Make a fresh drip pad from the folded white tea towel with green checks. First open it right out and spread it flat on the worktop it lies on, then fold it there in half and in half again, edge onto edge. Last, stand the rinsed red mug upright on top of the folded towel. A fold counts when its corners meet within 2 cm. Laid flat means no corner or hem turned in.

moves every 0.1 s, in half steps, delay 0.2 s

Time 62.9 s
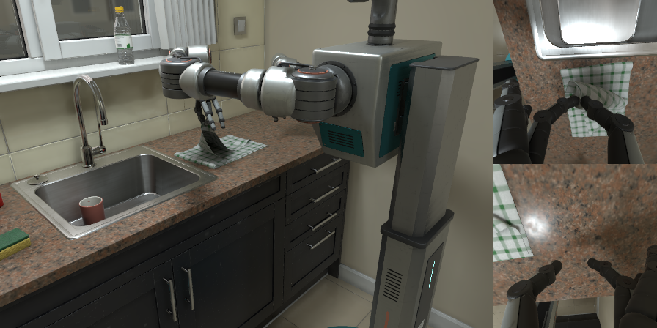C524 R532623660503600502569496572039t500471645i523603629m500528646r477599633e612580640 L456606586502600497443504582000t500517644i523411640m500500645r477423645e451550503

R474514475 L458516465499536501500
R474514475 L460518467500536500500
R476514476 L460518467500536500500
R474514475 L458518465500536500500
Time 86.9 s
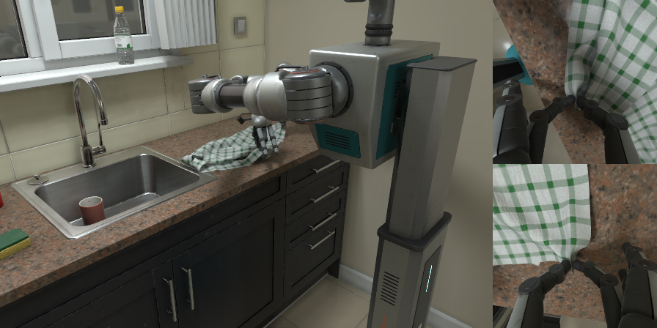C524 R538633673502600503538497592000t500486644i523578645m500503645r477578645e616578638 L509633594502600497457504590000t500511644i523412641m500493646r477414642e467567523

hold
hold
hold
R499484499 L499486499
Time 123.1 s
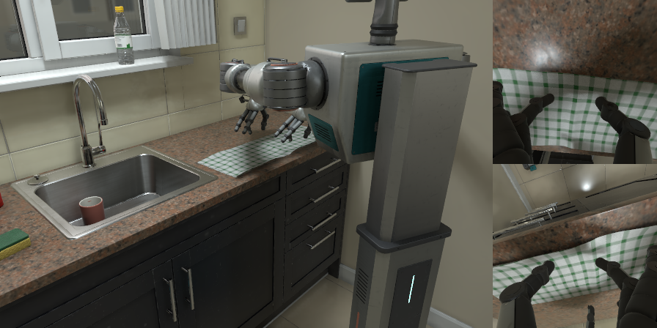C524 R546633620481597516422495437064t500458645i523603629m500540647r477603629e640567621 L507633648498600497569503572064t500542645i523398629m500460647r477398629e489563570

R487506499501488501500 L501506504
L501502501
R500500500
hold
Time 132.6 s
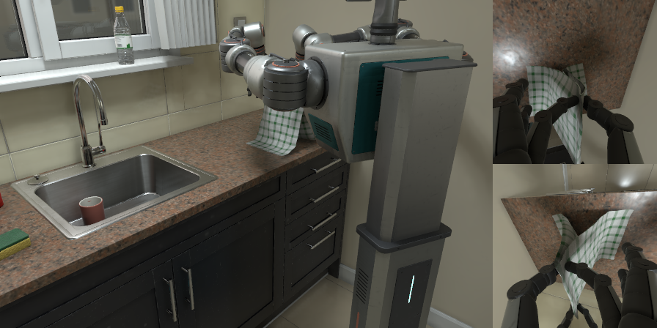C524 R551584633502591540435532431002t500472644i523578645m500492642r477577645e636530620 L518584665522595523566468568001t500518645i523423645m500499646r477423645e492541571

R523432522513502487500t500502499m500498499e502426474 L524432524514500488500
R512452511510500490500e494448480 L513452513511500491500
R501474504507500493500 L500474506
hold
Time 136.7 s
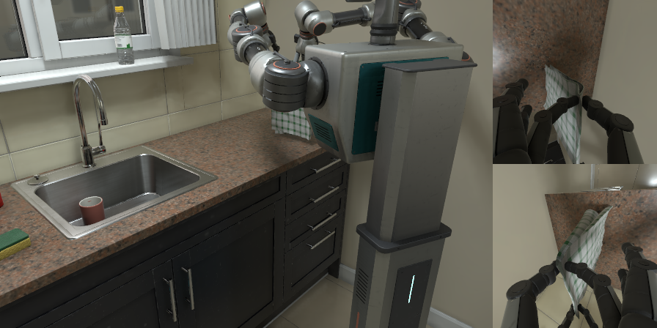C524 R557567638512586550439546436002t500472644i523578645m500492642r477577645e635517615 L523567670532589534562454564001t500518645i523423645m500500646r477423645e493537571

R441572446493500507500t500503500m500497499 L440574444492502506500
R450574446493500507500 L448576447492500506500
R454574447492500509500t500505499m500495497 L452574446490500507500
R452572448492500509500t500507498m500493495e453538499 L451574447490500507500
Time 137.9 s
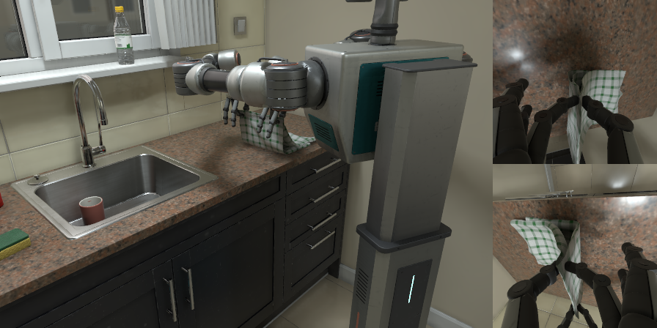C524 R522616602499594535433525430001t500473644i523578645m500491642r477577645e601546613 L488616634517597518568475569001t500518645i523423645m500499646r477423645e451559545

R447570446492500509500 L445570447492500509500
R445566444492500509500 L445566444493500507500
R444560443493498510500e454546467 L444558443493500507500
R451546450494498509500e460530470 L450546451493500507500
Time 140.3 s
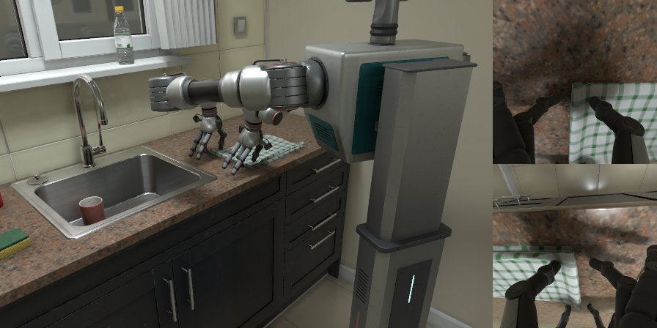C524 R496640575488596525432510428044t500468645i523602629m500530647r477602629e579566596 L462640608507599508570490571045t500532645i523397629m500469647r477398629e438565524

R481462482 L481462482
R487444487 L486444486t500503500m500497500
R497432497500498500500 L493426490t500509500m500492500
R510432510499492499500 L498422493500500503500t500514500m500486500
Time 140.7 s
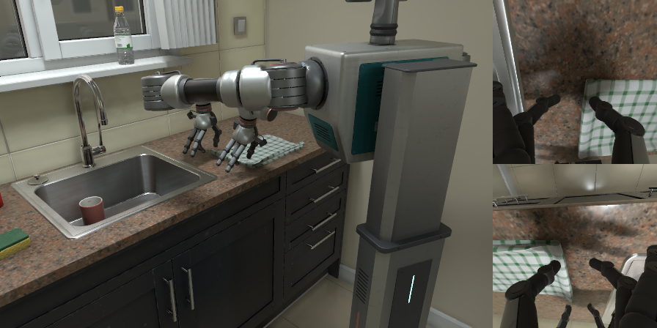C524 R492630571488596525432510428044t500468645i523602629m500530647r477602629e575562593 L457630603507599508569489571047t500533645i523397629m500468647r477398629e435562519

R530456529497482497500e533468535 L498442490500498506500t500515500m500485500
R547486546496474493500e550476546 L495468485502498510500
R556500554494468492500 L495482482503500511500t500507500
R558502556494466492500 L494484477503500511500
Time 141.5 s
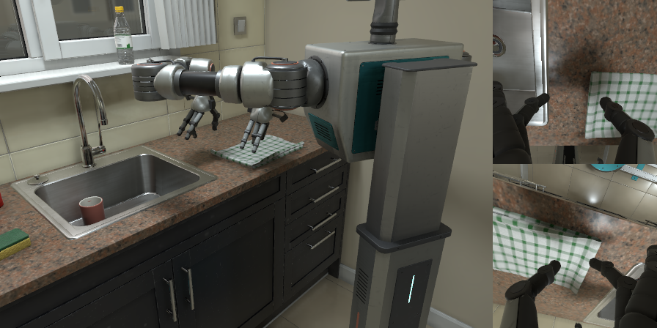C524 R510623589488598514465509407044t500468645i523602629m500530647r477602629e597554611 L455616596494599512569496572079t500549645i523397629m500452647r477398629e431553511

R556502554494468492500 L494486477503500511500
R556502554494466492500 L494486477503500511500
R556504554494466492500 L494486477502498510500
R555504556496466493500 L495486482502498510500
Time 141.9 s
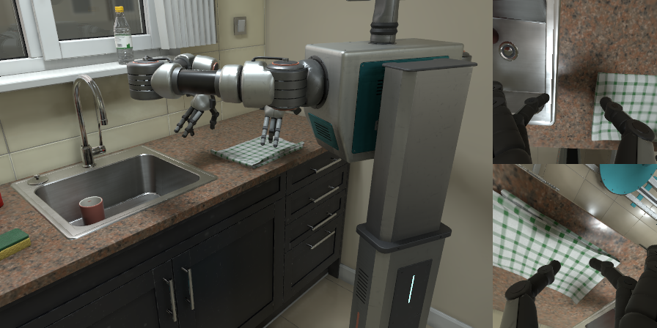C524 R523623601491599507491506401044t500468645i523602629m500530647r477602629e611553617 L454613591485598514569500572080t500549645i523397629m500452647r477398629e430551506

R552506553496466493500 L496490487500500508500
R549508547496466493500 L496494490500500506500
R545510546497466494500 L498496493
R542512543499466496500e534494508
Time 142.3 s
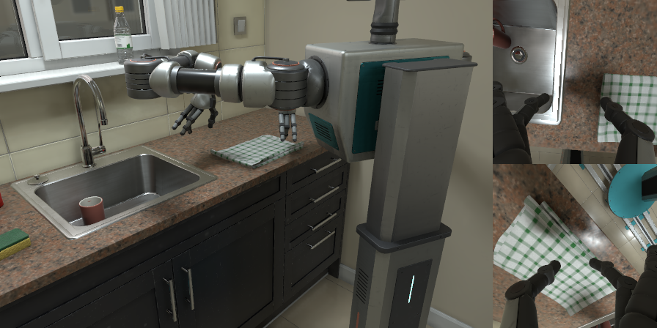C524 R534625612494600502517503402044t500468645i523602629m500530647r477602629e622553620 L453610588479597515569503573080t500549645i523397629m500452647r477398629e429550504

R540514542499466496500 Le500498500
R540512542499464496500
R540512542500464494500
R542516543500466494500
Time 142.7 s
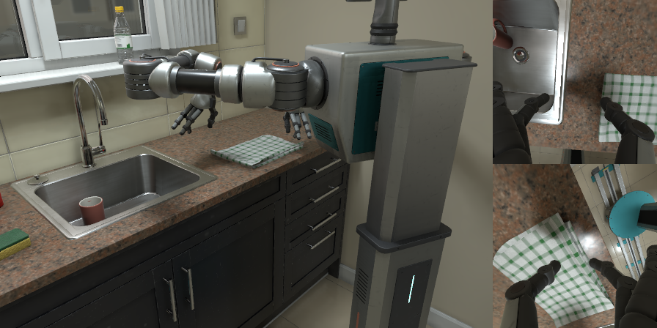C524 R543627622497600499543500410044t500468645i523602629m500530647r477602629e630552622 L453610587479597515569503573080t500549645i523397629m500452647r477398629e429549503

R540514542499466496500
R539512540499466496500
R532510533499472496500
R523508525500480497500
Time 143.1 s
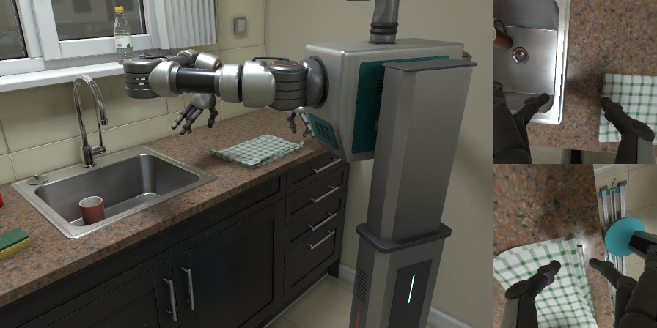C524 R552630631501600498565498424044t500468645i523602629m500530647r477602629e635554622 L453610587479597515569503573080t500549645i523397629m500452647r477398629e429549503

R513504513
R504500504500496500500
hold
hold
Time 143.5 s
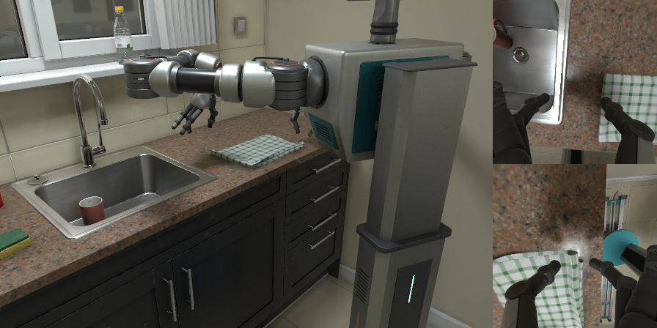C524 R556631634502600497572497431044t500468645i523602629m500530647r477602629e637554622 L453610587479597515569503573080t500549645i523397629m500452647r477398629e429549504

hold
hold
hold
L501500501
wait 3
R504502545494510506500t500494500m500506500
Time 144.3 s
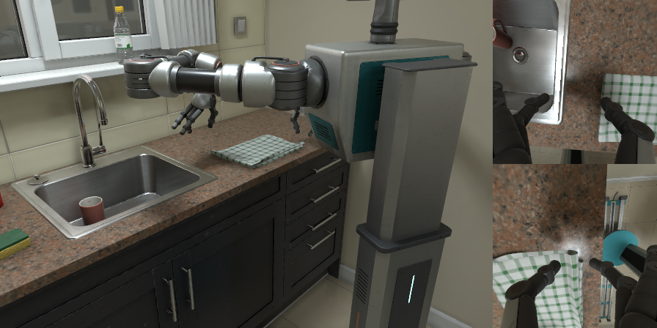C524 R556631634502600497572497431044t500468645i523602629m500530647r477602629e637554622 L453610587479597515569503573080t500549645i523397629m500452647r477398629e429549504

R509506589489522512500t500490500m500510500
R509510600488526516500t500490500
R507514596489524517500
R503516589490524519500
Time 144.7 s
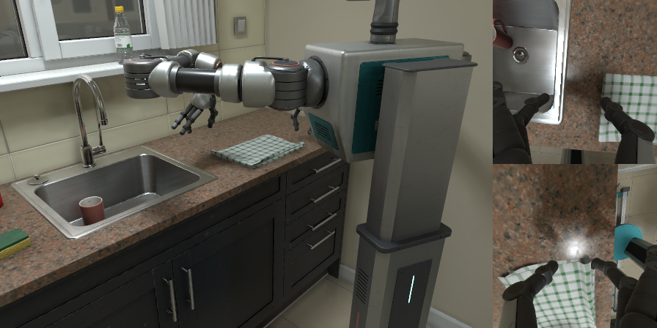C524 R557633652493599490561497421061t500460645i523602629m500539647r477602629e638558622 L453610588479597515569503573080t500549645i523397629m500452647r477398629e429549504

R499518579489526520500e480524498 L500500497
R496522574490526521500e472524498
R494522572492524520500
R497520561492520517500
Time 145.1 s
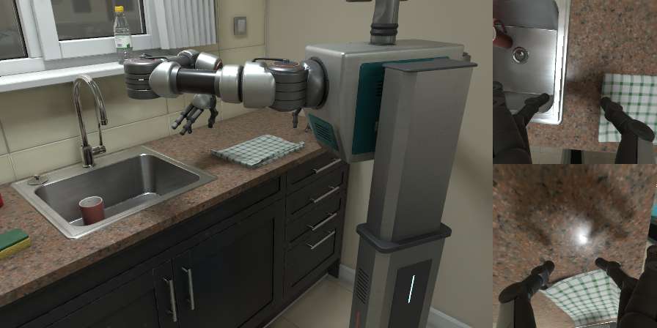C524 R556636667478596484548497412064t500458645i523602629m500540647r477602629e633564621 L453610587479597515569503573080t500549645i523397629m500452647r477398629e429550504

R499516544495516514500
R498508523499510507500
hold
R500500500
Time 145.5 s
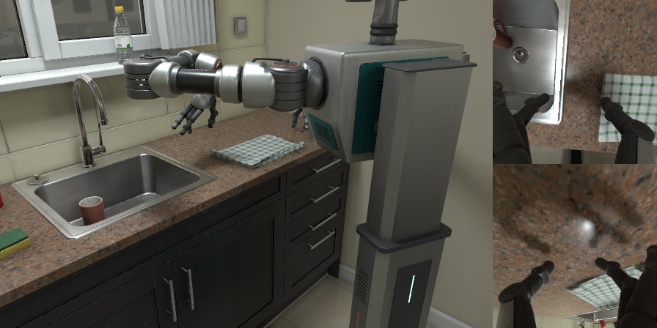C524 R555640677466593483537496407064t500458645i523602629m500540647r477602629e625568620 L453610587479597515569503573080t500549645i523397629m500452647r477398629e429550504

hold
R500498494501498499500t500503500m500497500
R498488468506488491500t500509500m500492500
R498476439508480483500t500502500m500498500
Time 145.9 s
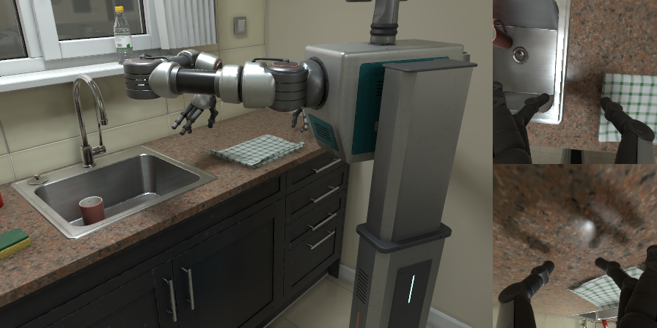C524 R555640677467593484537497407064t500458645i523602629m500540647r477602629e626568620 L453610587479597515569503573080t500549645i523397629m500452647r477398629e429550504

R499470424511476480500t500507500i500498502m500490499r500498502e543462511
R499474421511474480500t500503500i500501500m500496500r500500501e528460508
R497480419510474479500t500505500m500495500
R496484415510476481500t500505500 L499500501
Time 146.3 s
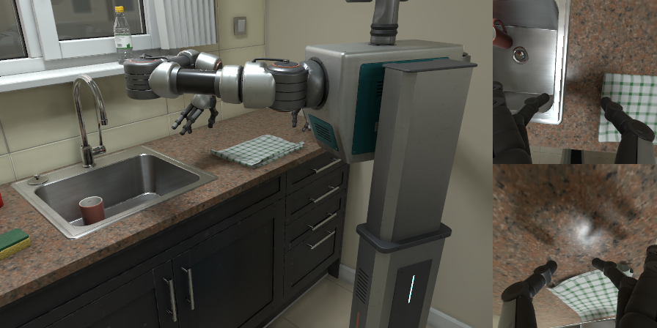C524 R555634662482598487552498415049t500464645i523602630m500531646r477602630e635561622 L453610587479597515569503573080t500549645i523397629m500452647r477398629e429550504

R493494410511476483500t500504499i500499501m500493499r500499501
R491502408511476483500t500510498i500497502m500484496r500496504
R490514421508480486500t500501500i500501499m500498500r500500499e487490499
R492526439504484490500t500500501m500505502e482498499
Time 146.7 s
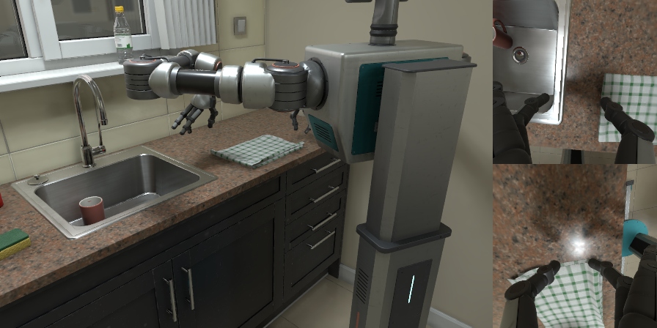C524 R554633642498600495567498426036t500470644i523601631m500524645r477601630e637557622 L453610587479597515569503573080t500549645i523397629m500452647r477398629e429550504

R494534466503490494500m500509502r500503497
R498536490m500505501
R501530499
R500520500
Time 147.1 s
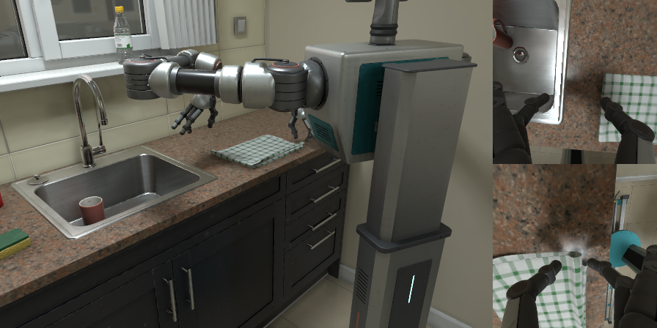C524 R554639634503600498572497431041t500470645i523602629m500529647r477599632e634558622 L453610587479597515569503573080t500549645i523397629m500452647r477398629e429550504

R500510500
Rr500504496
hold
hold
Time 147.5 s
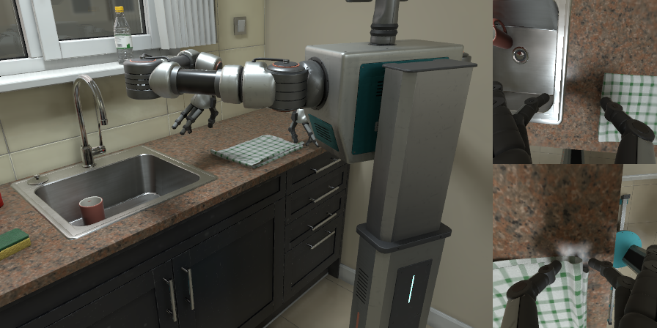C524 R554642634503600498572497431042t500470645i523602629m500529647r477600632e634560622 L453610587479597515569503573080t500549645i523397629m500452647r477398629e429550504

R499500499t500503500m500497500r500503497
Rt500505500m500495500
R497500497t500505500m500495500
Rt500505500m500495500r500503497
R497500497t500505500m500495500
Rt500505500m500495500
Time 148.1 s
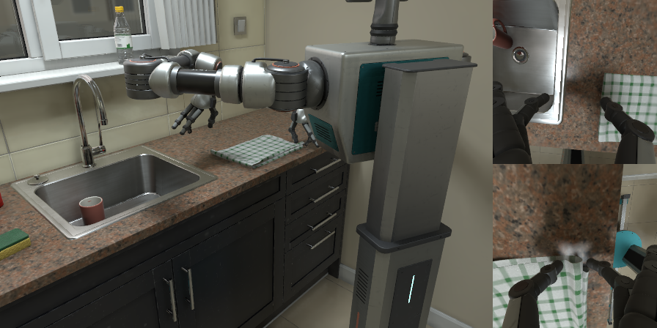C524 R553642634503600498572497431032t500474645i523602629m500524647r477599632e633560622 L453610587479597515569503573080t500549645i523397629m500452647r477398629e429550504

Rt500505500m500495500
Rt500505500m500495500
Rt500505500m500495500
Rt500505500m500495500
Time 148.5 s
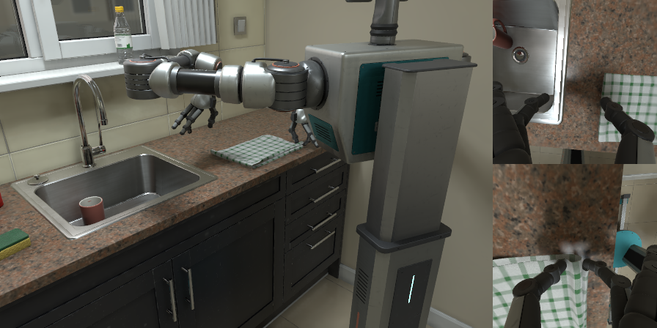C524 R553642633503600498572497431022t500479645i523602629m500519647r477599633e633560622 L453610587479597515569503573080t500549645i523397629m500452647r477398629e429550504

Rt500505500m500494500
Rt500505500m500494500
Rt500505500m500494500
Rt500505500m500494500
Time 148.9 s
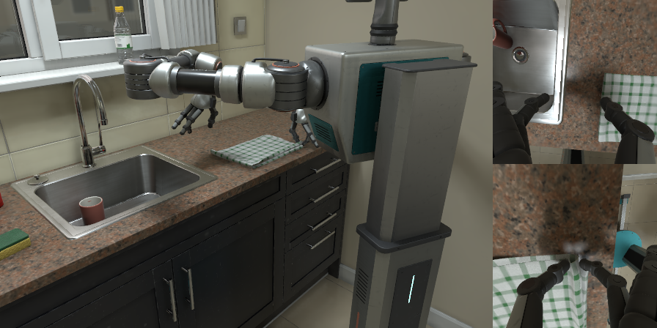C524 R553642633503600498572497431011t500484645i523602629m500513647r477599633e633560622 L453610587479597515569503573080t500549645i523397629m500452647r477398629e429550504

Rt500505500m500494500
Rt500505500m500494500
Rt500506500m500493499
Rm500493499
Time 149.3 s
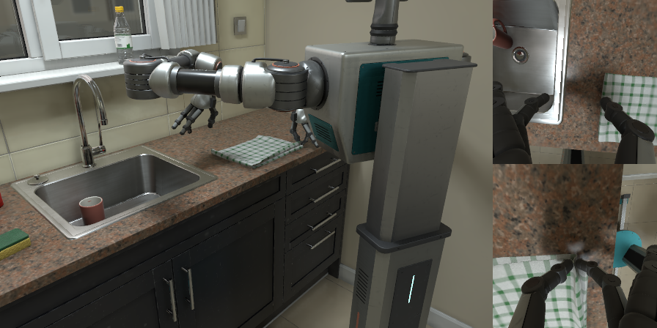C524 R553642633503600498572497431001t500489645i523602629m500508648r477599633e633560622 L453610587479597515569503573080t500549645i523397629m500452647r477398629e429550504

Rt500505498m500492497
R500500497t500510496i500497503m500485493r500502498
R498500493t500513494i500494505m500480490r500498502
R496500490t500514494i500494505m500479490r500495504
R496498487i500494505r500494504
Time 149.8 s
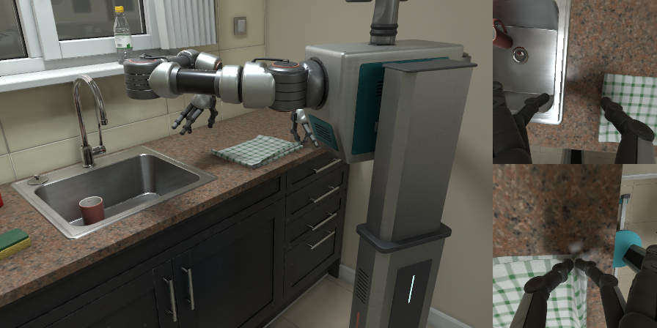C524 R553642633503600498572497431000t500489646i523600632m500507649r477597634e633560622 L453610587479597515569503573080t500549645i523397629m500452647r477398629e429550504

R496498487i500494505r500494504
R497498489i500493505r500495504
R496498487r500493504
R496498487
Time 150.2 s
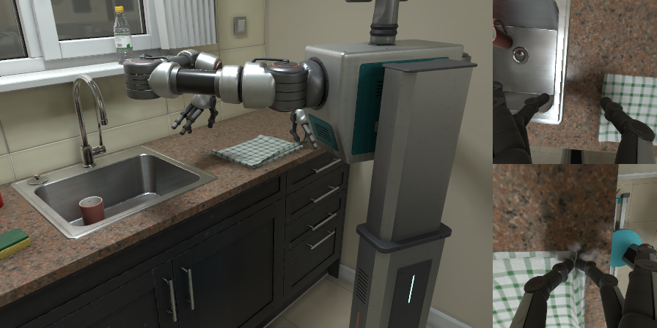C524 R552641630503600498572497431000t500490646i523593638m500507649r477591639e633560622 L453610587479597515569503573080t500549645i523397629m500452647r477398629e429550504

R496498490i500496502r500496502
R497498494i500495503r500496502
Ri500495503r500495502
Ri500495503
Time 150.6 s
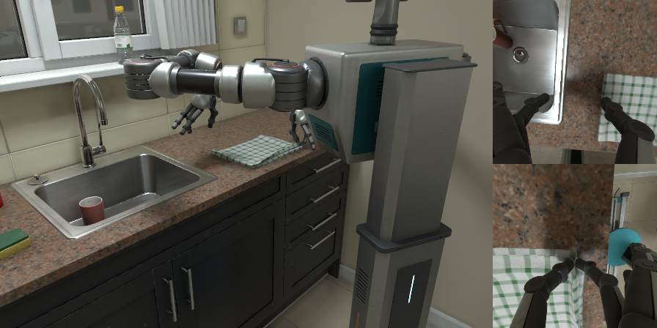C524 R551641628503600498572497431000t500490646i523587641m500507649r477584642e632560622 L453610587479597515569503573080t500549645i523397629m500452647r477398629e429550504

Rr500496502
Rt500513494i500499500m500480490r500498501
Rt500504496i500505497m500491494r500506497
Rt500490498i500512492m500509497r500516491
Rt500482499i500513491m500520498r500518489
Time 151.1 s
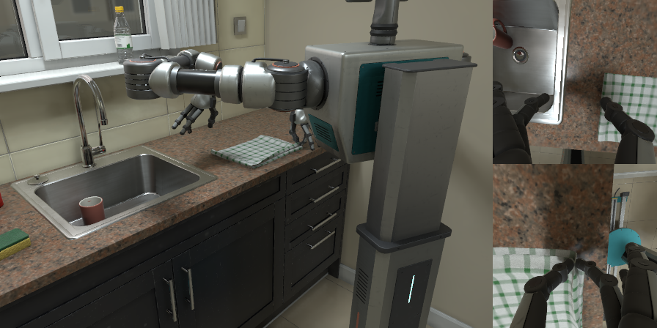C524 R551641628503600498572497431000t500490646i523582643m500507649r477579645e632560622 L453610587479597515569503573080t500549645i523397629m500452647r477398629e429550504

Rt500480500i500513491m500523500r500516489
Rt500487500i500511492m500516501r500510492
Rm500507500r500506495
hold
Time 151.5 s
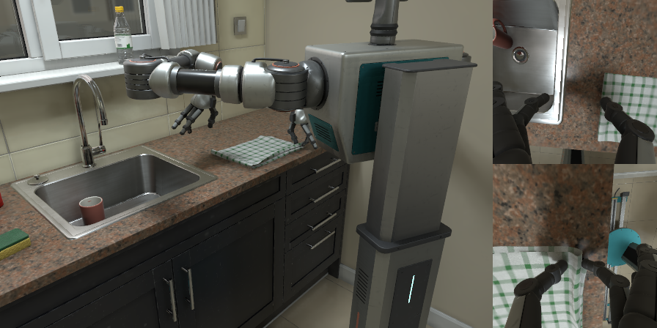C524 R551641628503600498572497431033t500474645i523598633m500525647r477599633e632560622 L453610587479597515569503573080t500549645i523397629m500452647r477398629e429550504

Rr500502498
Rr500501499
hold
Rr500502498
Rr500502498
R500496500
R500492500
R500486500
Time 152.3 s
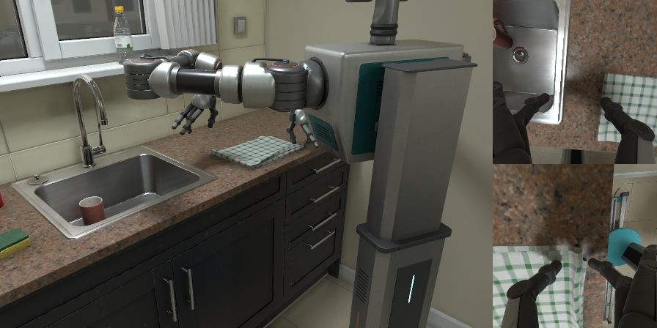C524 R551641628503600498572497431040t500470645i523601630m500528646r477601631e632559622 L453610587479597515569503573080t500549645i523397629m500452647r477398629e429550504

R500482500
R500482500
R500484500
R500490500
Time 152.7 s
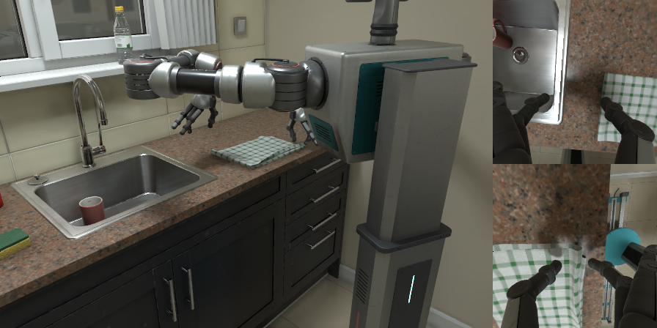C524 R551637628503600498572497431040t500470645i523601630m500528646r477601631e633558622 L453610587479597515569503573080t500549645i523397629m500452647r477398629e429550504

hold
hold
R499500499499516501500t500496500m500503500
R497498497499532501500t500492500m500508500e503496500
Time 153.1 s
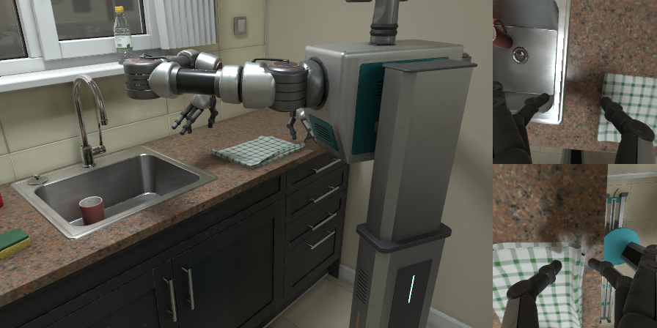C524 R551636628503600498572497431040t500470645i523601630m500528646r477601631e633557622 L453610587479597515569503573080t500549645i523397629m500452647r477398629e429550504

R499498499500536500500m500507500
R499500499501536499500
R497500497500538500500
R497498497500538500500
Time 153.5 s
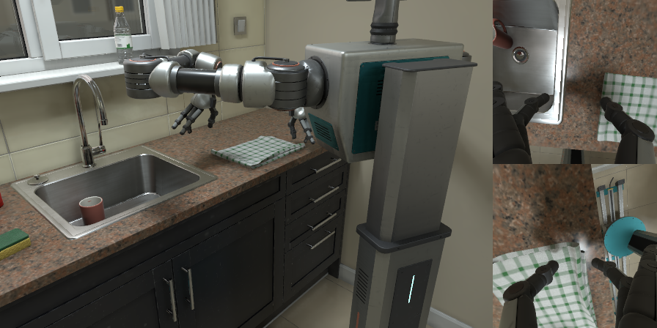C524 R551636627502600497552497415053t500464645i523601630m500535646r477601631e633557622 L453610587479597515569503573080t500549645i523397629m500452647r477398629e429550504

R499500499500536500500
R499500499500536500500
R499498499500536500500e503496500
R499498496500536500500
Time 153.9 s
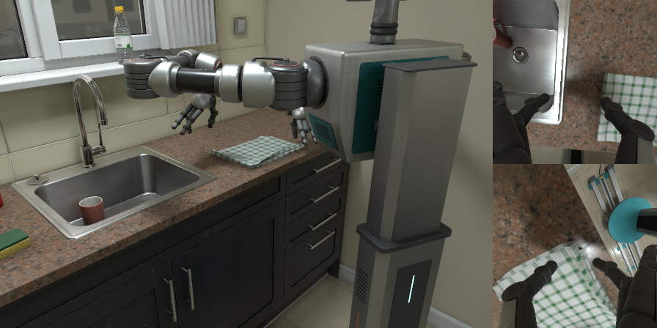C524 R550636627501600497526497403055t500463645i523601630m500535646r477601631e633558622 L453610587479597515569503573080t500549645i523397629m500452647r477398629e429550504

R497498497500536500500
R499500499500536500500
R499500499500536500500
R499500496500536500500
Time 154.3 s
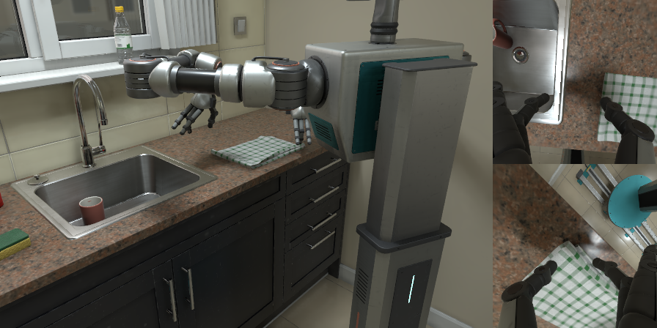C524 R550635626500600497498497400055t500463645i523601630m500536646r477601631e633558622 L453610587479597515569503573080t500549645i523397629m500452647r477398629e429549504

R499498496500536500500e503496500
R497498497500534500500
R499500499500528500500
R499500499499518501500
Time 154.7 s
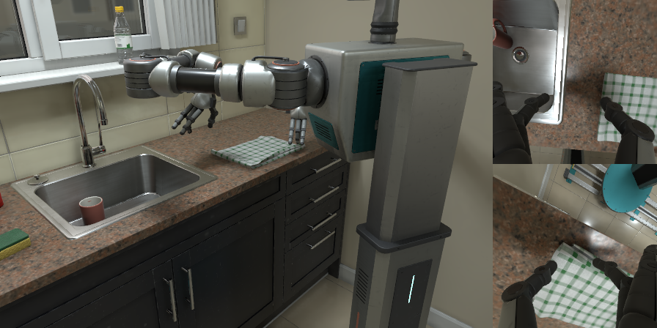C524 R549635626499600497471497404055t500463645i523601630m500536646r477601631e634557622 L453610587479597515569503573080t500549645i523397629m500452647r477398629e429549504

R500500500499508501500
R500500500
hold
hold
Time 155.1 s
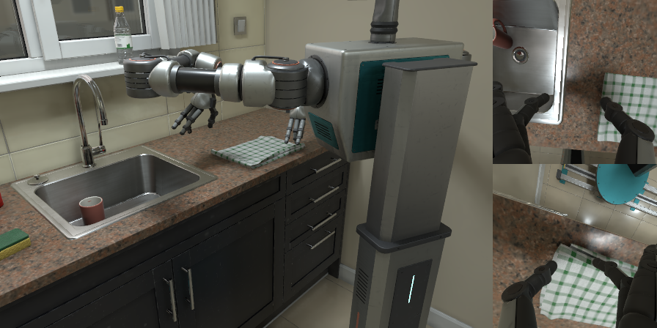C524 R549635626498600497463496407055t500463645i523601630m500536646r477601631e634558622 L453610587479597515569503573080t500549645i523397629m500452647r477398629e429549504

Rm500501500
hold
R500512500
R500532500
R500540500
R501534501501498499500
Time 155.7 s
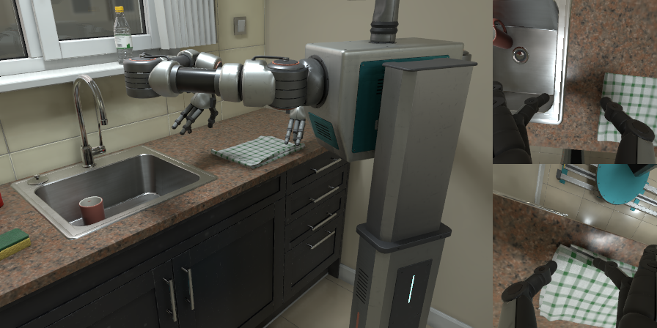C524 R549638626498600496463496407056t500463645i523601630m500536646r477601631e634560622 L453610587479597515569503573080t500549645i523397629m500452647r477398629e429549504

R503524500
R500516500500500500500
R500508500
hold
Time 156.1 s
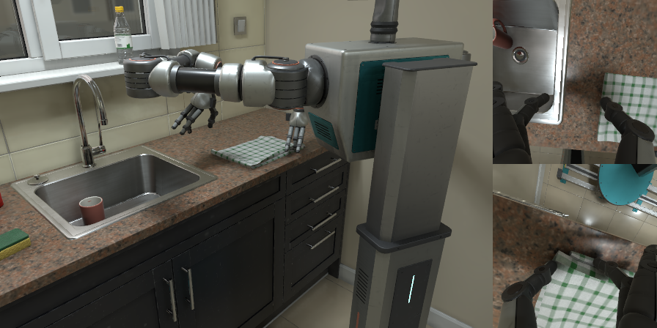C524 R549644626499600497464497407056t500463645i523601630m500536646r477601631e633563621 L453610587479597515569503573080t500549645i523397629m500452647r477398629e429549504

R500506500t500499500
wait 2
Rt500499501
R500506500499498501500t500501500m500497500r500502498
R501506501499494501500t500505500i500499500m500492499r500500499
R504506504497492500500t500509499i500496503m500486498r500497503
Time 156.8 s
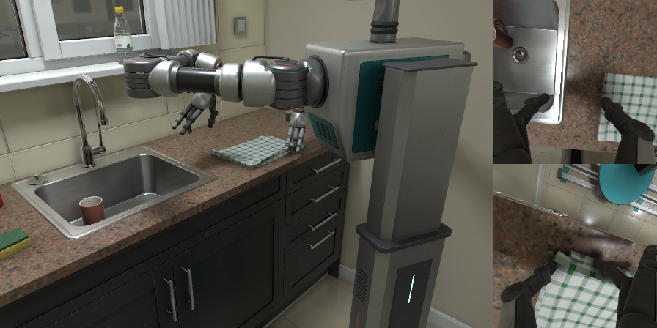C524 R549644626499600498464497407056t500463644i523601630m500536646r477601631e633563621 L453610587479597515569503573080t500549645i523397629m500452647r477398629e429549504

R504506504497492500500t500511499i500493505m500485497r500494505
R504506501497490500500t500511499i500494504m500487498r500494505
R504504501497490500500t500509499i500497503r500493505
R504504501500490500500i500499501m500497500
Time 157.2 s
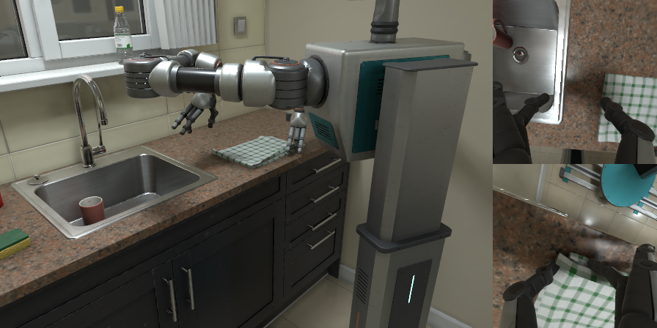C524 R550644627499600497469497405035t500470644i523592638m500523644r477596635e633563621 L453610587479597515569503573080t500549645i523397629m500452647r477398629e429549504

R504504501500488500500t500504500i500501499m500500501
R504502501497488500500t500502501i500502499m500501501r500501500
R504502504497488500500t500499502i500504497m500504502r500506496
R503504503500490500500t500496502i500509494m500507502r500508494
